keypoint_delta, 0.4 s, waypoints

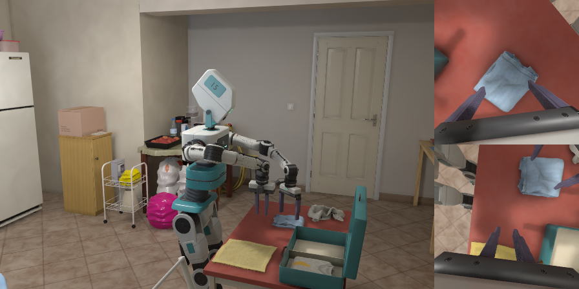R 235 761 1896, 2 100 7, 94 0 -34, 36. L 411 835 2059, 0 100 0, -52 0 86, 120. Base. Camera 895, 0 21 98, 100 0 0

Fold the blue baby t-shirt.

R538513542495499502504500498 L494481535496501442496500544 B500500500
